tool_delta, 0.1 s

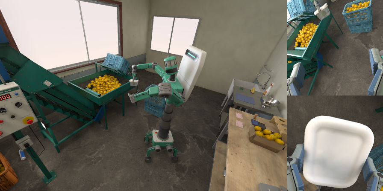R -98 837 1751, -2 98 -21, 9 21 97, 106. L -52 736 1132, -3 48 87, 95 29 -13, 116. Base. Camera 1045, 4 53 85, 100 -7 0

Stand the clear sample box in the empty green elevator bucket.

R495498497500501500490 L502505497500500500500 B516498500
